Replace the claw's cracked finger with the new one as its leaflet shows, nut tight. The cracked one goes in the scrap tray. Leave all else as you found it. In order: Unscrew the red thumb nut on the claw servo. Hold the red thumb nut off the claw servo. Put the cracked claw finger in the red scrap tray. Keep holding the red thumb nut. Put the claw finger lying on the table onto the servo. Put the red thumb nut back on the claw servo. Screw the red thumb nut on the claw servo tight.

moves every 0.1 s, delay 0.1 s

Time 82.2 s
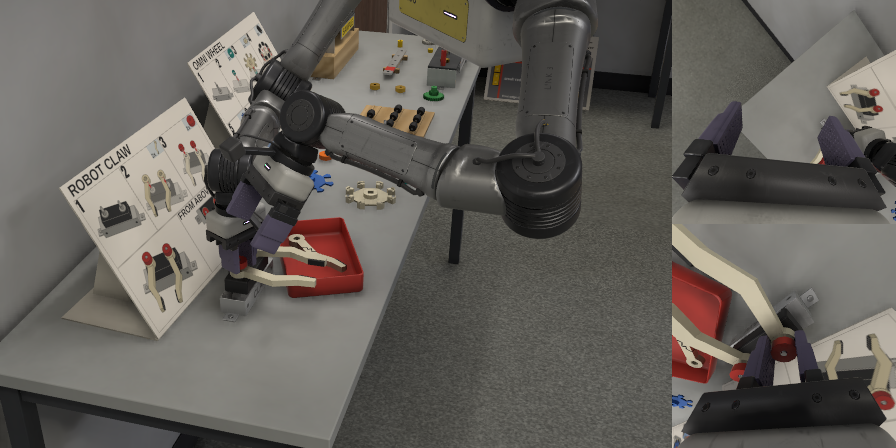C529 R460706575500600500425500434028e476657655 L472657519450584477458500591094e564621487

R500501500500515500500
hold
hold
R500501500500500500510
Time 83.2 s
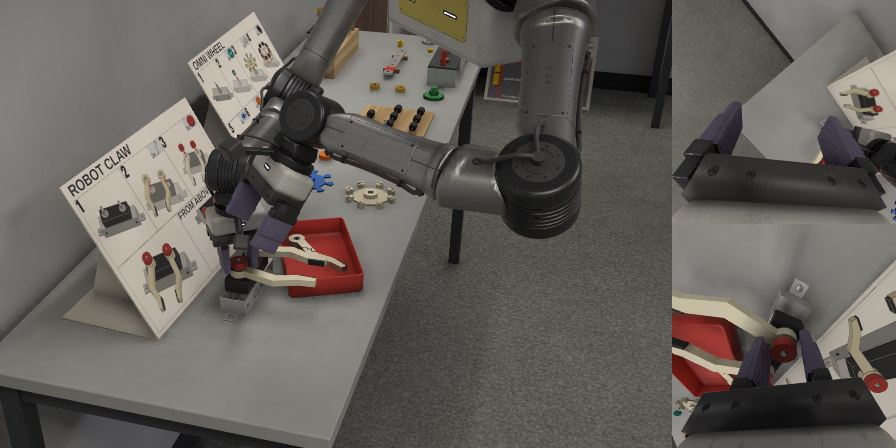C529 R460706575500600500407500463038e481659654 L472657519450583477458500591094e564621487

R500500500500478500500e488493502
R500500500500458500500
R499499500500447500500
R500499500500445500500
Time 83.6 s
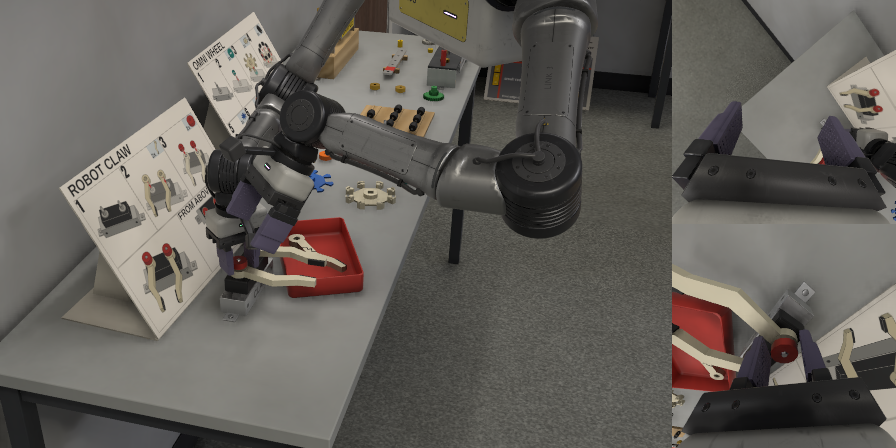C529 R460706575500600500422500438038e477657655 L472656519450583477458500591094e564621487

R500499500500445500500e477485502
R500500500500445500500
R499500500500445500500
R500500499500445499500
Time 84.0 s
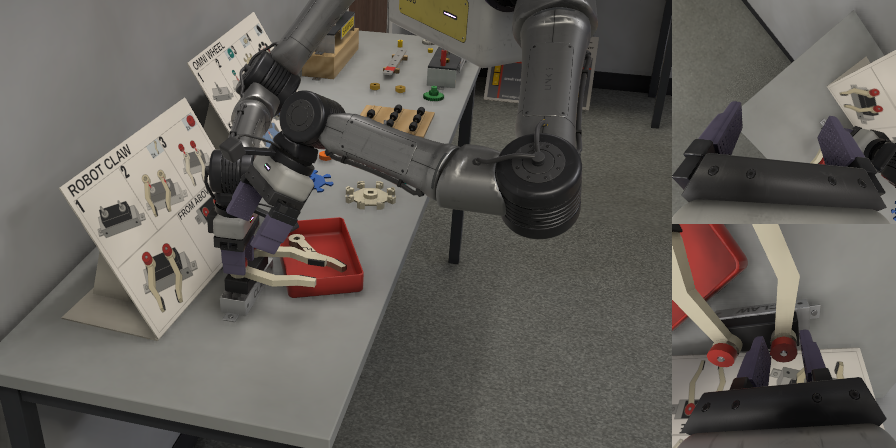C529 R460706575500600500489500401038e468651656 L472657519450583477458500591094e564622487

R500500500500445500500
R500499500500445500500e483482497
R500499500500445500500
R499499500500445500500
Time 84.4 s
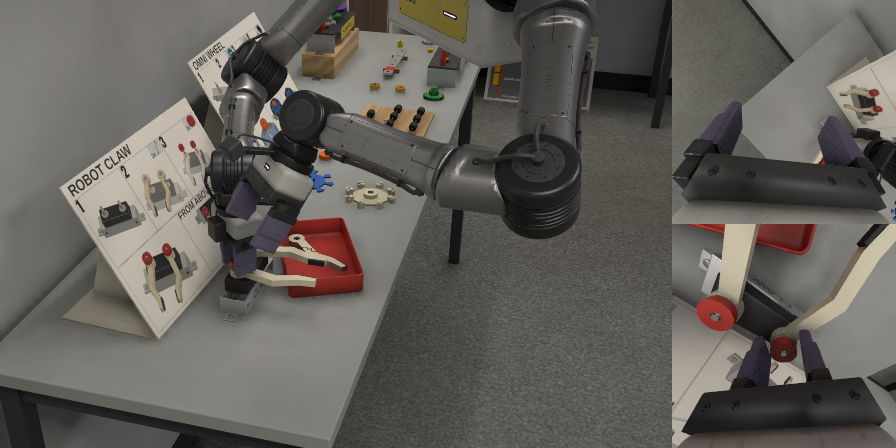C529 R460706575500600500562500422038e462645655 L472656519450583477458500591094e564621487

R500501501501445500500
R501500500501445500500
R500499499500445500500
R500499499500449499462e488484495
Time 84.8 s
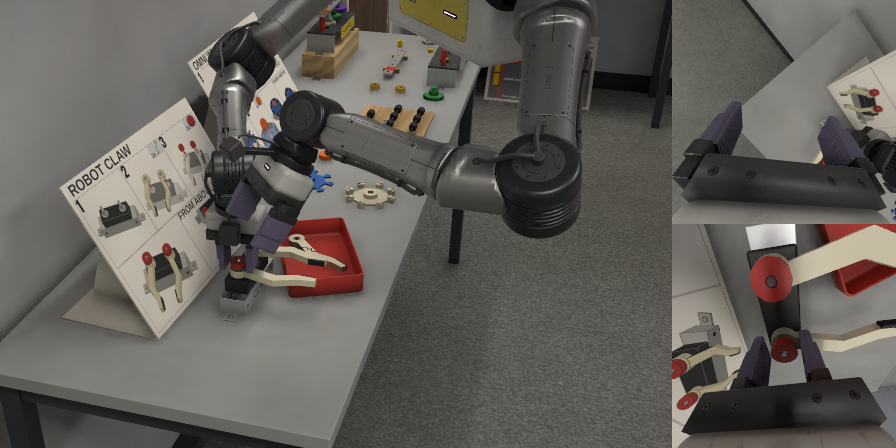C529 R460706575499600500599501489038e456639654 L472657519450584477458500591094e564621487

R500500500500467499500
R500500500500487500500
hold
hold
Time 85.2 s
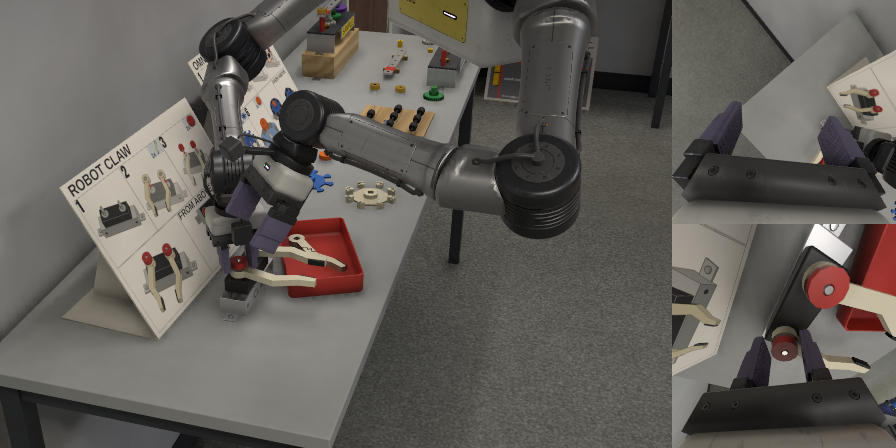C529 R460706575500600500593500537034e453635652 L472656519450583477458500591094e564621487

R499500500500500500500
R499500500500503500500
R499500500500521500500
R500500500500540500500
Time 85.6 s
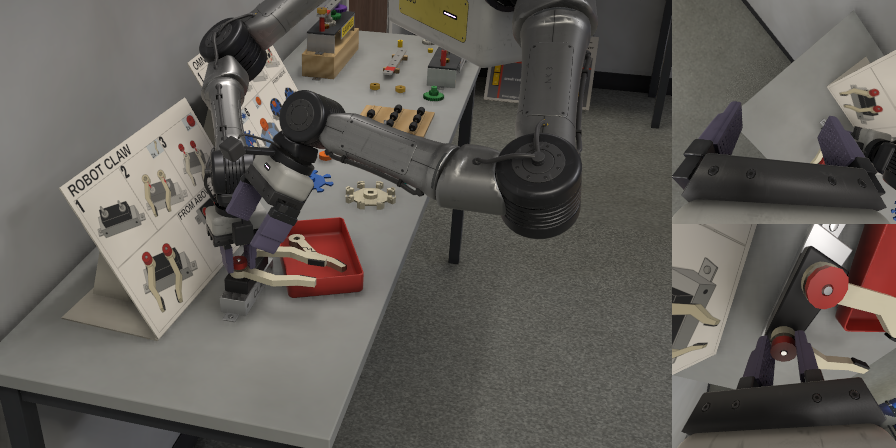C529 R460706575500600500593500536028e453635652 L472656519450583477458500591094e564621487

R500500500500550500500
R500500500500552500500
R500500500500552500500
R500500500500552500500e511512503
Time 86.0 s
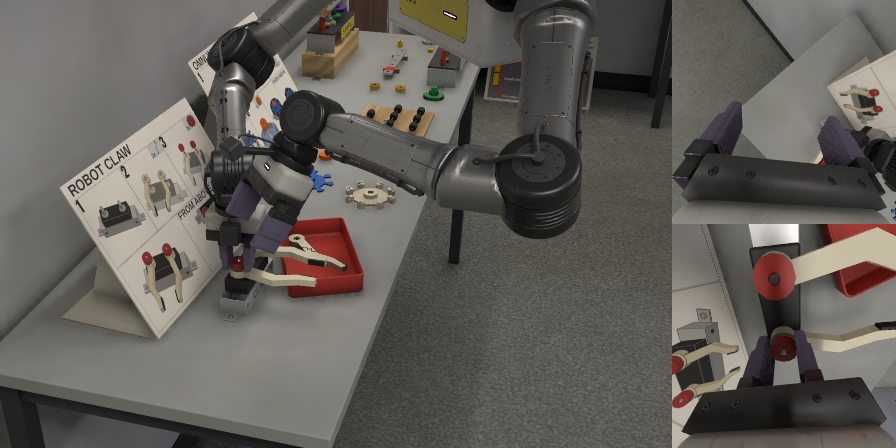C529 R460706575500600500597500474028e457640654 L472656519450584477458500591094e564621487

R500500500500552500500
R500500500500552500500
R500500500500553500500
R500501500500553500500
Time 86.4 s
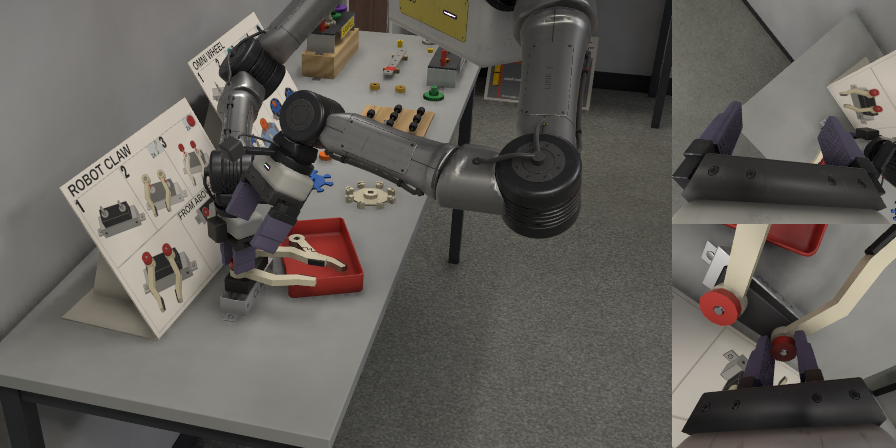C529 R460706575500600500554500416028e462646655 L472656519450584477458500591094e564621487

R501501500500553500500e515513500
R501501500500551500500
R501501500500546500500
R501501499500539500500
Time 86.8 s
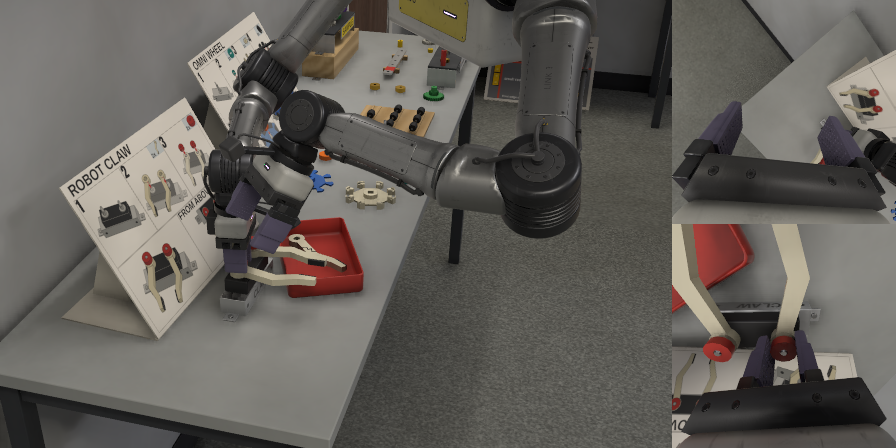C529 R460706575500600500482500402028e469651656 L472656519450583477458500591094e564621487

R501501499500532500500
R500501499500525500500
R500501499500515500500
hold
